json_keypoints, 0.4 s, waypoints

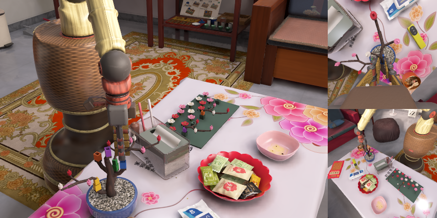R 569 -465 219, 0 -1 -100, 53 -85 1, 12. Base. Camera 1082 -1112 855, -42 75 -51, 87 49 -1
{"arm": {"points": [569.5, -463.7, 339.1, 560.6, -451.6, 218.9, 577.6, -478.8, 219.2]}, "base": [0.0, 0.0, 0.000]}

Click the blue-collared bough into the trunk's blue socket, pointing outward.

{"arm": {"points": [565.5, -460.6, 314.8, 559.8, -453.6, 194.7, 570.5, -470.8, 194.9]}, "base": [-0.1, 0.1, 0.000]}
